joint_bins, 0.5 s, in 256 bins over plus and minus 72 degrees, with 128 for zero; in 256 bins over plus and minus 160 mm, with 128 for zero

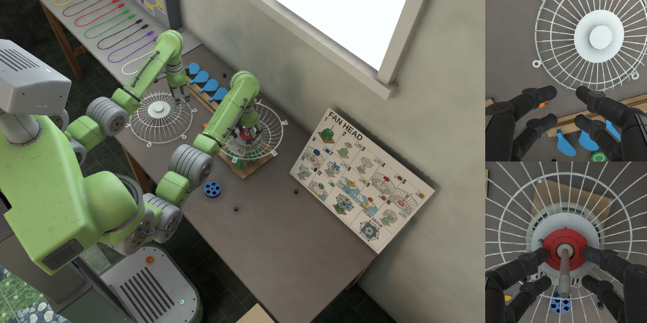R joints -20 32 51 19 134 128 -133, 615 -7 148, 0 0 -100, 28 -96 0, 36, tips 19 -26 147, 18 26 147, -18 26 147, -18 -26 147. L joints 10 1 76 36 60 -148 -59, 546 279 159, 0 0 -100, 33 94 0, 20, tips 19 18 147, 18 -18 146, -18 -18 147, -18 18 147. Torso joints 733. Base. Camera 35 -659 1350, 35 40 -84, 75 -66 0

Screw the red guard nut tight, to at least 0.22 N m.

128 128 126 129 129 127 131 73 128 128 128 128 128 128 128 128 128 128 128 128 128 128 128 128 128 128 128 41 128 128 128 128 128 128 128 128 128 128 128 128 128 128 128 128
